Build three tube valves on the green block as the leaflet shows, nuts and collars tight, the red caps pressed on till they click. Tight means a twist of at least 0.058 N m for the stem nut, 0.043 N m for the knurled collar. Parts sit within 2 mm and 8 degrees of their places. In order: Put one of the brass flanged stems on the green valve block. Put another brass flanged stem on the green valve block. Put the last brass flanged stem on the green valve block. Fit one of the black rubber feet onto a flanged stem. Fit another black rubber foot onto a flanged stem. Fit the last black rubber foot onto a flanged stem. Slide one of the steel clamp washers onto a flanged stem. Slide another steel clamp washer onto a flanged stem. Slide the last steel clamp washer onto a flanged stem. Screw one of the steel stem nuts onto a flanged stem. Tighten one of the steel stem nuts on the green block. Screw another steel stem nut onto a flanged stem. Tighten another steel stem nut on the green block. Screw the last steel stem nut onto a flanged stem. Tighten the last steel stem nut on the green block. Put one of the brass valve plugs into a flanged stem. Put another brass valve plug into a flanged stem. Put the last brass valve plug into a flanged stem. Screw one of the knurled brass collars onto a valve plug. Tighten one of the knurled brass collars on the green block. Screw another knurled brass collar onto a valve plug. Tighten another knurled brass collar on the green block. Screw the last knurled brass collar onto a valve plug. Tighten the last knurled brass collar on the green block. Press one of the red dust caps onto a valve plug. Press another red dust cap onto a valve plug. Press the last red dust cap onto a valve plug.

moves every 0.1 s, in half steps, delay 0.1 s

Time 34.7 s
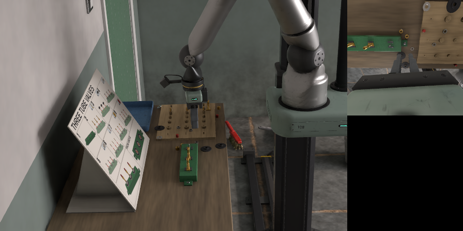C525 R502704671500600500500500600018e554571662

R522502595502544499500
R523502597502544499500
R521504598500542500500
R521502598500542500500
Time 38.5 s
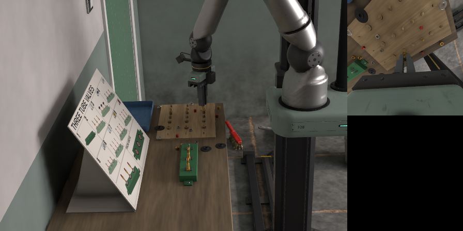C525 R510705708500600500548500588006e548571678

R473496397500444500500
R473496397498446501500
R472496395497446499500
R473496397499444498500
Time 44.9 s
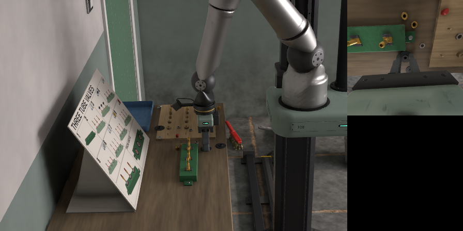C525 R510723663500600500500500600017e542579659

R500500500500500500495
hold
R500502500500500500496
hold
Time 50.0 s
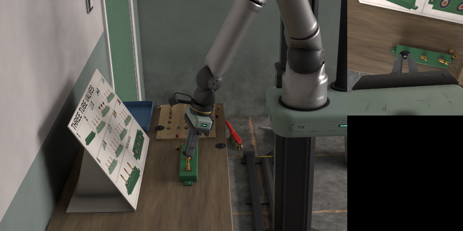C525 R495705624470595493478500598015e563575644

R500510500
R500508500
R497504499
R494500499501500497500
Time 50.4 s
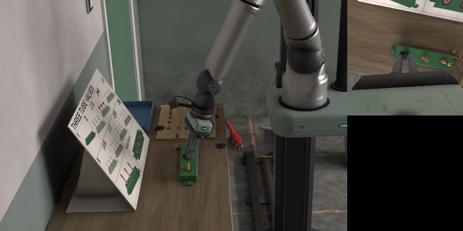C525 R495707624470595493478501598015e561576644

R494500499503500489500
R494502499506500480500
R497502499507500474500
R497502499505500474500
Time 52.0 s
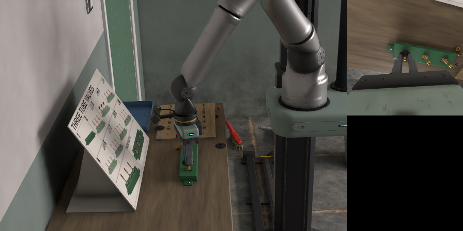C525 R495712624500600500478500598015e550583640

R500522500
R500514500
hold
R500502500500500500510
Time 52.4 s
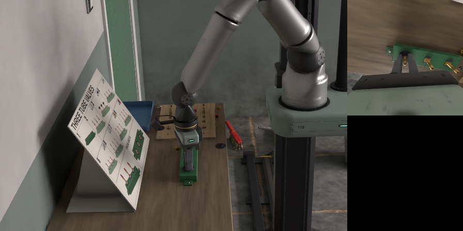C525 R495716624500600500478500598015e548586639

hold
hold
hold
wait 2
R500482500
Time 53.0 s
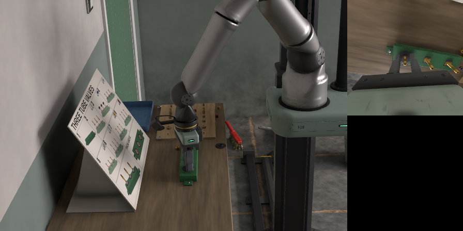C525 R495716624500600500478500598025e548586638

R500460500
R500440500
R500432500
R500442500
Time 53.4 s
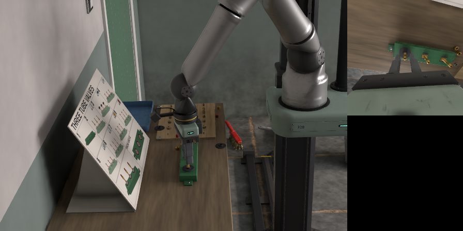C525 R495708624500600500478500598025e552582641

R500460500
R500480500
R500494500
hold
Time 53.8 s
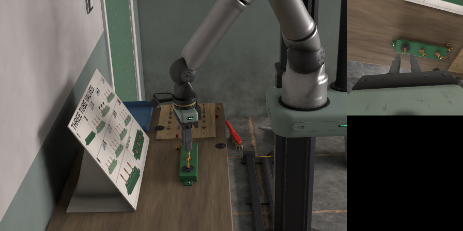C525 R495699624500600500478500598025e557577644

hold
B499500500
B492500500
B482500500
B479500500
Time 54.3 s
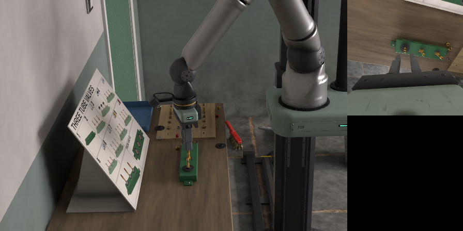C525 R495699624500600500478500598025e557577646

B486500500
hold
hold
hold
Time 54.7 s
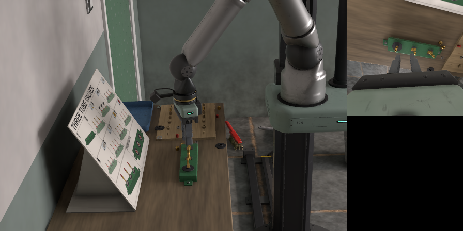C525 R495699631500600500478500598025e557577652

hold
hold
R517510523500506500500
R534522547500512500500
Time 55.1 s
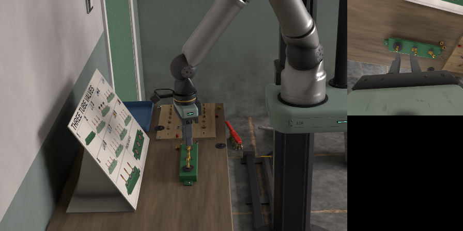C525 R496699631500600500479500598025e557577651

R547530565500518500500
R554534572500520500500
R557534576500520500500
R557534576500522500500
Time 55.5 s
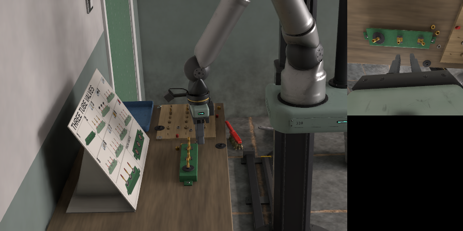C525 R507706646500600500492500600025e558574656

R557536576502522499500
R556536574502520499500
R546528563500516500500
R537520548500512500500
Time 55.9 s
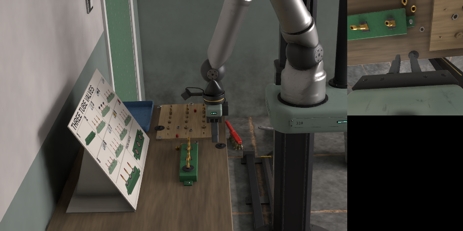C525 R519714663500600500508500600025e556573662

R520512525
R504504507502502499500
R500500500
R500500500500500500500
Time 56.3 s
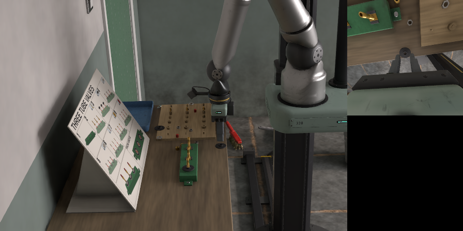C525 R522716667500600500513500599025e554573666

hold
hold
R500518500
R500536500
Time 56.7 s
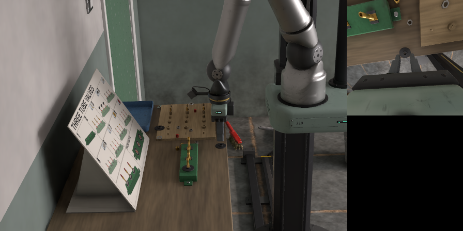C525 R522716667500600500513500599025e554573666

R497532499
R500518500
R500508500
hold
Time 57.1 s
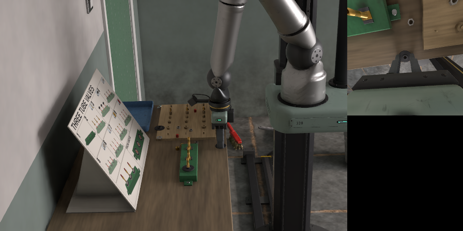C525 R522723667500600500513500599025e547576666

R499500498500500500495
R500500500
R500500500500500500495
hold
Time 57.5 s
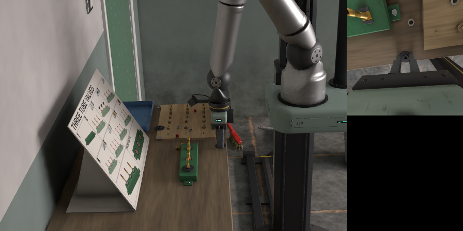C525 R522722667500600500513500599016e546577666

hold
hold
hold
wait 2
R500500500500500500495
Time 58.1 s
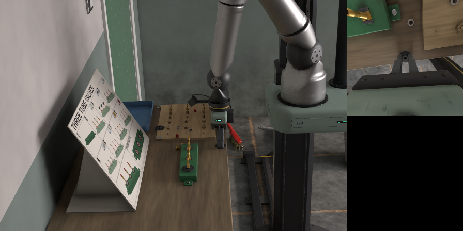C525 R522723667500600500513500599015e546577666

hold
R500500500500500500495
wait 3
R482484483501500506500
R463466464500500512500
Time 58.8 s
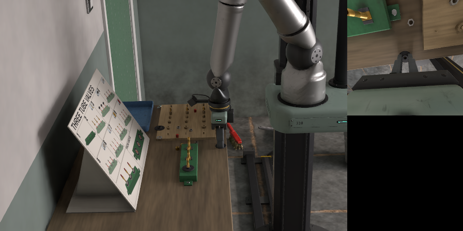C525 R522723667500600500513500599015e546577666

R452456450502500515500
R446452444504500518500
R443446439504500521500
R441446440501500521500
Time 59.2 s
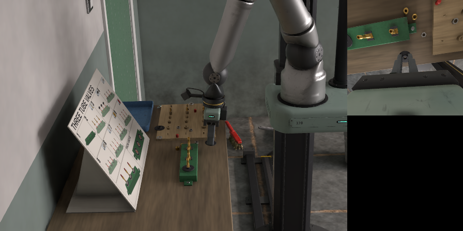C525 R512713657489599502513500599015e559574657

R440448441501500521500
R443452443503500520500
R457470454502500515500
R469490470502500511500
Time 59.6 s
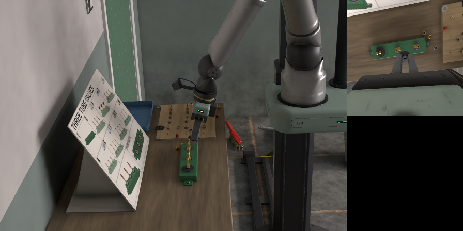C525 R499702644474597503513500599015e570574649

R484500486
R495500496
hold
hold
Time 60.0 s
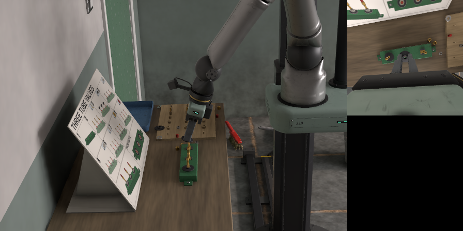C525 R495700640470595504513500599015e571576646

hold
R504518500
R509534499
R504532500
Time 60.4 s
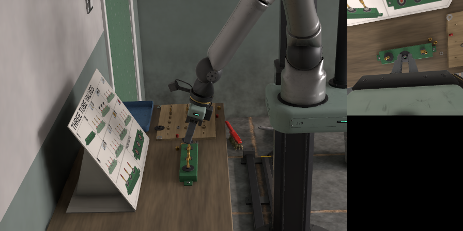C525 R496703640470595504513500599015e570576645

R501518502
R500510500
R500506500
R496504500
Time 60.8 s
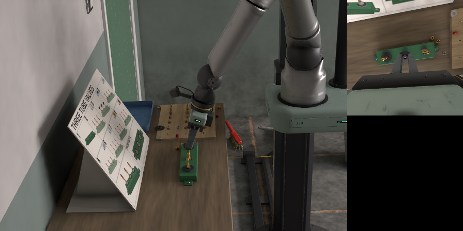C525 R496707640470595504513500599015e567578644

R491502501
R493502500500500488500
R496502500498500478500
R498502501496500474500
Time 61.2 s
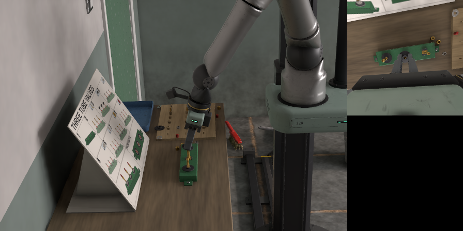C525 R495707640476597504513499599015e565578644

R498502501496500474500
R497502499496500474500
R497502499497500476500
R500504500498500485500
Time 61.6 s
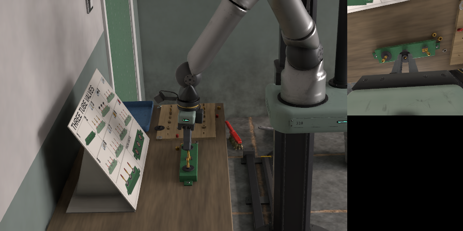C525 R495708640496600501513500599015e557580647

R504506500
hold
hold
hold
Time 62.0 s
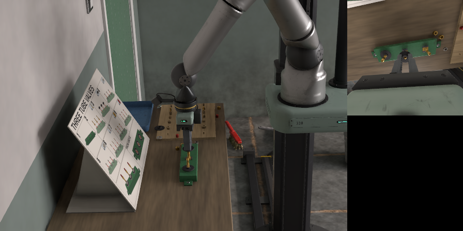C525 R495708640500600500513500599015e554581647

hold
R500514500
R500528500
R500532500
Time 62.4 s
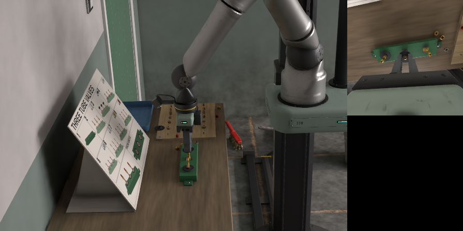C525 R495710640500600500513500599015e553582647

R500530500
R500522500
R500514500
hold
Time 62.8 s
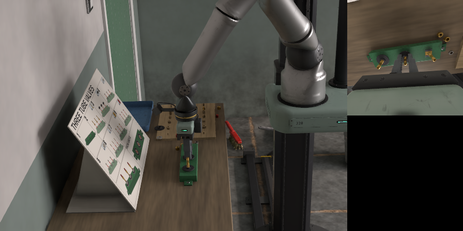C525 R495716640500600500513500599015e550585645

R500502500500500500510
hold
hold
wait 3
R500472500
